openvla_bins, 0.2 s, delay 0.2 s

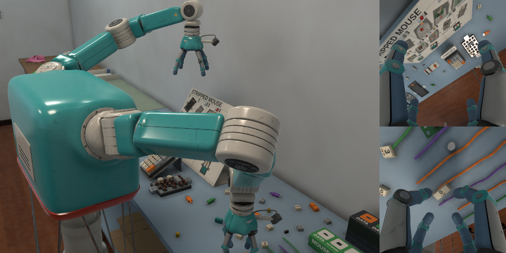R 130 325 943, 0 93 36, -79 22 -57, 48, tips 0 -31 123, 31 0 123, 0 31 123, -31 0 123. L 7 -215 1351, -1 93 37, 57 30 -76, 126, tips 0 73 123, 73 0 123, 0 -73 123, -73 0 123. Base. Camera 702, 1 -93 -37

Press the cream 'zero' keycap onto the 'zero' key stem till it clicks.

128 136 131 128 128 128 98 128 128 128 128 128 128 128 128 128 128 128 128 128 128 128 128 128 128 255 128 128 128 128 128 128 128 128 128 128 128 128 128 128 128
